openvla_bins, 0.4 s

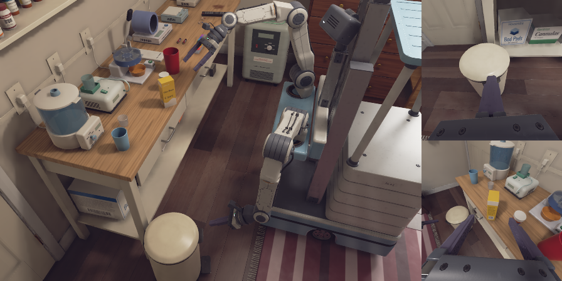R -87 -336 1377, -68 73 10, -54 -59 60, 80. L 7 354 1346, -79 32 52, 18 -70 69, 0. Camera 1668, -1 -71 -71

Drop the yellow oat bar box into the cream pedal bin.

122 133 126 129 130 129 255 128 128 128 128 128 128 0
